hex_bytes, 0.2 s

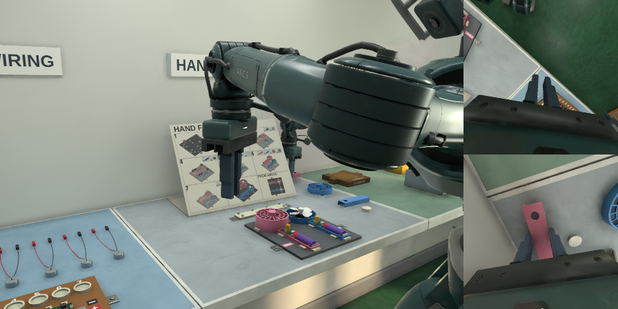R 231 385 1420, -1 100 0, 52 0 -86, 31. L -1 185 581, -1 100 0, -45 0 -89, 12. Base. Camera 417, 0 21 98, 100 -1 0

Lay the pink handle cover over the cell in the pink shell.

7F48CF640803801720BFA800800800800800800E50800800800
